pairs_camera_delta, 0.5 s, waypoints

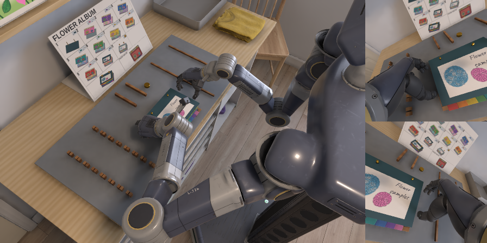R 21 -123 1133, -15 60 79, -77 -57 29, 58, tips 15 11 124, 24 83 125, 7 84 125, -10 40 66, -21 39 59. L -105 36 1018, 2 39 92, 89 41 -19, 66, tips 17 -6 125, 24 -89 125, 6 -87 125, -10 -40 66, -21 -39 60. Base. Camera 941, 7 -56 -83

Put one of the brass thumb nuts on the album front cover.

R: position x=+59 y=-52 z=+12 rotation rx=+0.5 ry=+3.2 rz=+2.9 grip=-17 thumb thumb_x=+1 thumb_y=+9 thumb_z=+0 index index_x=+0 index_y=-9 index_z=+0 middle middle_x=+0 middle_y=-9 middle_z=-1 ring ring_x=+0 ring_y=+0 ring_z=-1 little little_x=+0 little_y=+0 little_z=+0 | L: position x=-13 y=-57 z=+1 rotation rx=-2.7 ry=+4.5 rz=+10.2 grip=-26 thumb thumb_x=-2 thumb_y=-12 thumb_z=+0 index index_x=-1 index_y=+15 index_z=+0 middle middle_x=+0 middle_y=+13 middle_z=+0 ring ring_x=+0 ring_y=+0 ring_z=+0 little little_x=+1 little_y=+0 little_z=-1 | base forward=+0 left=+0 turn_left=+0.0
